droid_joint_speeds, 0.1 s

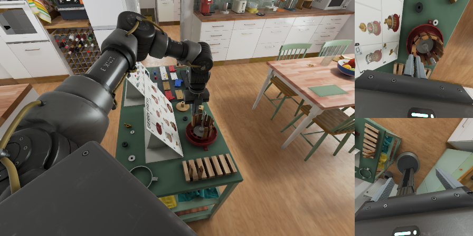R joints 135 38 -84 139 -82 49 -162, 321 -216 494, 0 0 -100, 0 -100 0, 110. L joints 102 31 -123 81 -65 14 8, 595 324 205, 0 0 -100, 75 -66 0, 5. Torso joints 918. Base. Head 38 46. Camera 113 50 734, 54 43 -72, 62 -78 0

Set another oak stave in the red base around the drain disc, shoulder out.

[0.00, 0.00, 0.01, 0.01, 0.01, 0.00, 0.02, 0.00, -0.21, -0.01, 0.00, -0.07, 0.13, -0.12, -0.02, 1.00, 0.001, 0.000, 0.000, 0.00, 0.00, 0.00]
